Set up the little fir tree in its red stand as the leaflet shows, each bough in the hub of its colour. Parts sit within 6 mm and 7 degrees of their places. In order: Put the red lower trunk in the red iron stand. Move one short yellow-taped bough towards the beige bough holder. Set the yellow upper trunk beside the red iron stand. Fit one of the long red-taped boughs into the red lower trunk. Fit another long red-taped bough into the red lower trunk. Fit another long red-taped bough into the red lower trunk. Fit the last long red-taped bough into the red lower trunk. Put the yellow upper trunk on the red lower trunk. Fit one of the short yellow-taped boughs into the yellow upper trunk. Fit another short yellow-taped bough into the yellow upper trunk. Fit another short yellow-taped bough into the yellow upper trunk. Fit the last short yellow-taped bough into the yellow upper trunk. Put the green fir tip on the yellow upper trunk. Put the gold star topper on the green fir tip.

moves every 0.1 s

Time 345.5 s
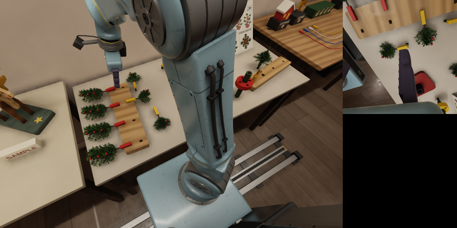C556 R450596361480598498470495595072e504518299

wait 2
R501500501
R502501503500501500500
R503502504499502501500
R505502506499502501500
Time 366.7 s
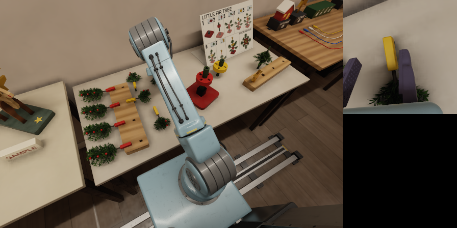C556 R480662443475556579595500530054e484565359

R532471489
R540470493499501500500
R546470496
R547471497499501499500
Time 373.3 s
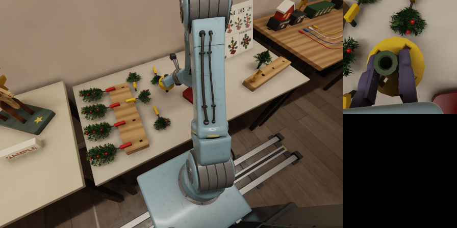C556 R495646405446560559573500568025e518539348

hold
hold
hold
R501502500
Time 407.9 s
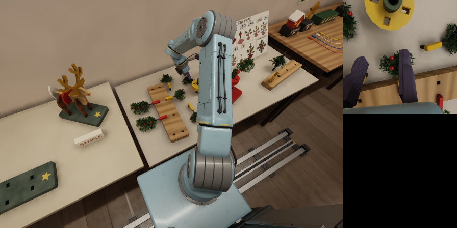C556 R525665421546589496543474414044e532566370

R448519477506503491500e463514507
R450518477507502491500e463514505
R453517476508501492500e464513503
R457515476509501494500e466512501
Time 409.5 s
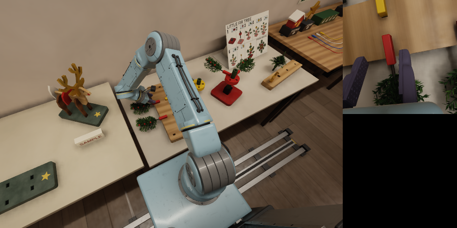C556 R476681393564573525537500407044e493580370

hold
R502507503500499500500
R505514506
R507520509
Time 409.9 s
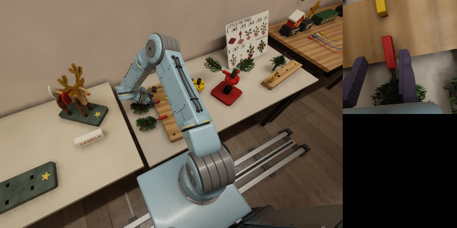C556 R477684394563573526537500407044e493582371

R507521510500499500500
R504516509
R503509506
hold
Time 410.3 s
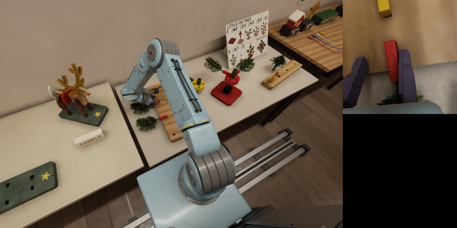C556 R480691398563573526538500408044e493588373

hold
hold
hold
R499500500501500500460
R500500500501500500460
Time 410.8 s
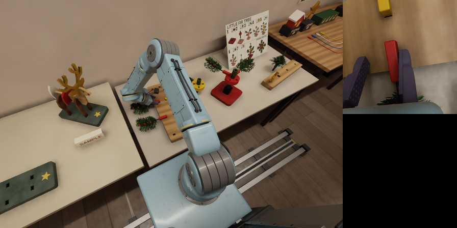C556 R479691398563573527538501408037e493588373

R500500500500500500460
R500500501500500500468
hold
hold
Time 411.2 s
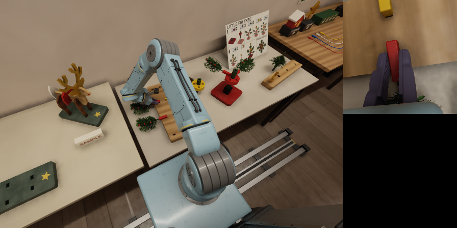C556 R479691399563573527538501408013e493588373

R500500499
R500495499
R500489499e505493500
R500479500
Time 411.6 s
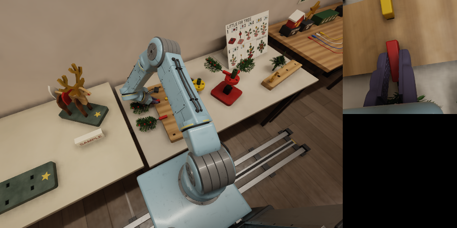C556 R479688398563573527538501408013e494587373

R503472500499500500500
R514469502499499500500
R528470505499497500500
R540474508499496501500e536469496
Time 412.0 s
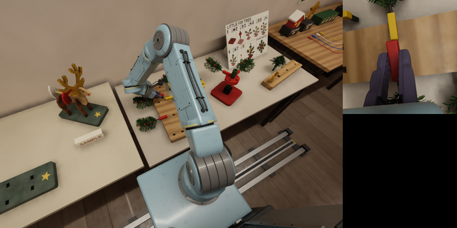C556 R488675400562573528541500409013e500575370

R547476509499495501500e542471496
R552478509499495501500e543471493
R552480509499495501500e541473491
R551482509499495501500e540476489
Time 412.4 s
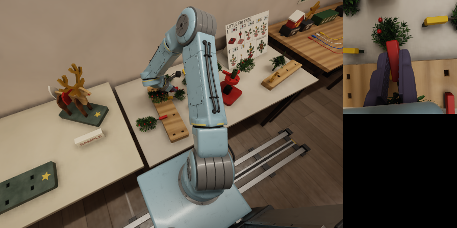C556 R507667403559574531547499412013e518562367

R553483509499495501500e540478487
R553484509500495500500e538480486
R554485509500495500500e538482485
R553488509499494501500
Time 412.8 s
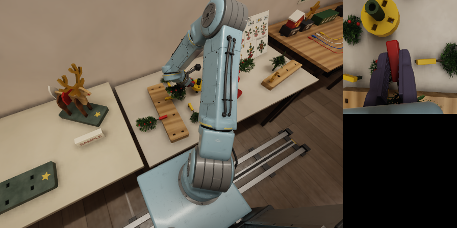C556 R530660407556575535554499416013e535553361

R553490509499494501500
R555491509499494501500
R555492509499495501500e536493485
R554494510499495501500e535496486
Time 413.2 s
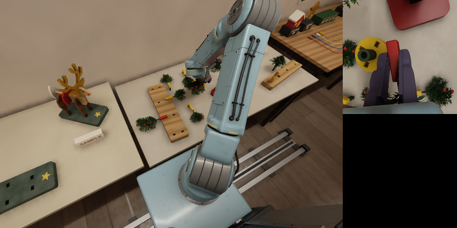C556 R557655411552576539562498421013e550548354

R554496510499494501500e532499487
R554498510499494500500e531501488
R554499510499495500500e530504489
R542501508500496501500
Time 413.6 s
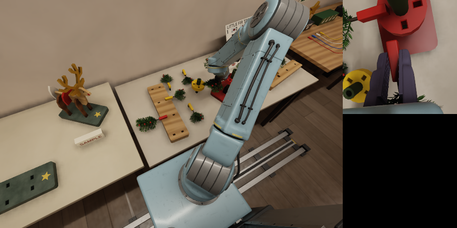C556 R580655415548577541568497427013e564549349

R530501506500497500500
R515500503500498500500
hold
hold
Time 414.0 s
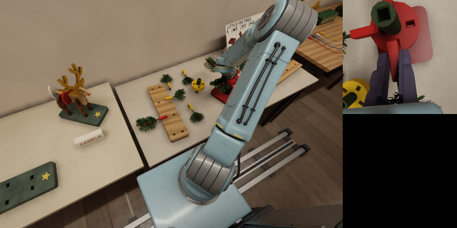C556 R585655416547577543570497428013e568550348

hold
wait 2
R501501502
R503503504499500500500
R503506504
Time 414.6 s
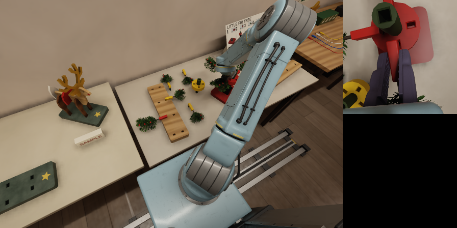C556 R586656417547578542570497428013e568550348

R503507503499499499500
R502508502
R501508501500500500500
R500510499
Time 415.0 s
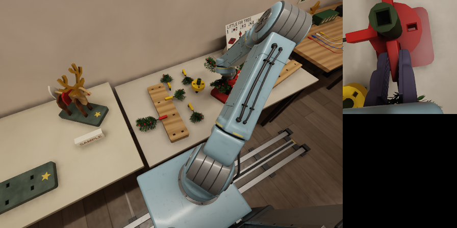C556 R587659418547578542570496429013e569553350

R500513499
R500511499
R500506500
hold
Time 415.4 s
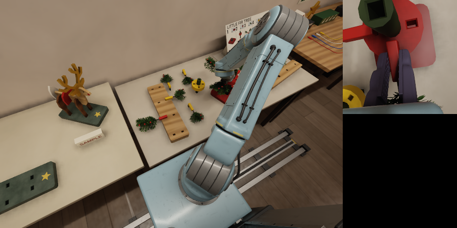C556 R587663418547577542570496429013e570556352

hold
R500502500500500500531
hold
R500501500
